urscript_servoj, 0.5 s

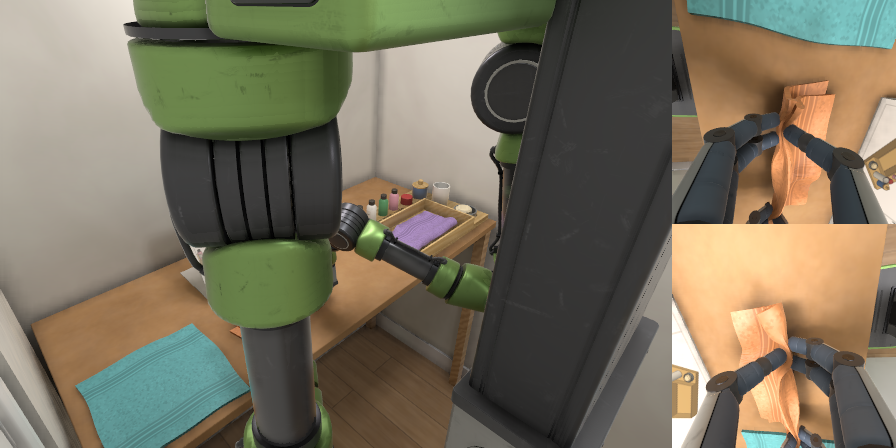R joints -24 -17 127 -22 -65 -152, 426 -117 61, 16 0 -99, -99 4 -16, 0, tips 0 -6 141, 12 12 145, -12 11 145. L joints -38 -11 121 -30 -70 -143, 427 37 61, 17 0 -99, 99 0 17, 3, tips 0 8 142, 12 -12 145, -12 -11 145. Torso joints 638. Base. Camera -173 381 677, 63 -60 -50, -69 -72 -2
servoj([-0.4231, -0.2927, 2.2107, -0.3779, -1.1416, -2.6615]) # right
rq_move(254) # right
set_thumb([0.000, -0.006, 0.141]) # right
set_index([0.012, 0.012, 0.145]) # right
set_middle([-0.012, 0.011, 0.145]) # right
servoj([-0.6559, -0.1852, 2.1167, -0.5169, -1.2280, -2.4927]) # left
rq_move(250) # left
set_thumb([0.000, 0.008, 0.142]) # left
set_index([0.012, -0.012, 0.145]) # left
set_middle([-0.012, -0.011, 0.145]) # left
set_torso([0.638])
set_base([0.000, 0.000, 0.0000])

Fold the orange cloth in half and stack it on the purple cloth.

servoj([-0.5143, -0.4345, 2.2112, -0.5196, -0.9926, -2.4842]) # right
rq_move(255) # right
set_thumb([0.000, 0.009, 0.133]) # right
set_index([0.012, -0.002, 0.138]) # right
set_middle([-0.012, -0.006, 0.137]) # right
servoj([-0.7702, -0.3048, 2.1149, -0.6702, -1.1352, -2.3022]) # left
rq_move(255) # left
set_thumb([0.000, -0.009, 0.133]) # left
set_index([0.012, 0.004, 0.138]) # left
set_middle([-0.012, 0.004, 0.138]) # left
set_base([0.000, 0.000, 0.0001])
